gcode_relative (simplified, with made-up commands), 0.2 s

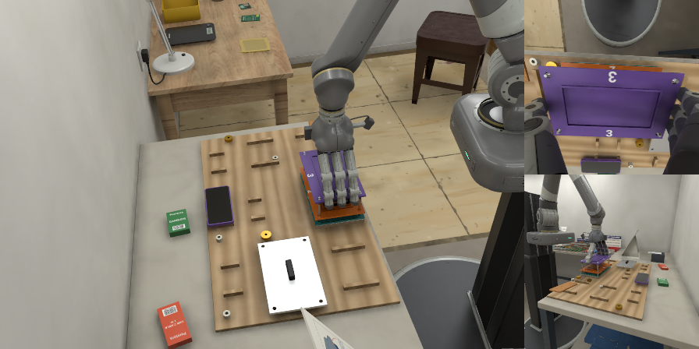R 463 14 98, 0 1 -100, -15 99 1, 152, tips 0 -112 163, 30 108 166, 0 108 166, -30 108 166. Base. Camera 560 1025 966, 6 -76 -65, -100 -2 -7

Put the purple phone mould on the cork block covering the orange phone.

G91 G1 X-0.1 Y0.7 Z-5.1
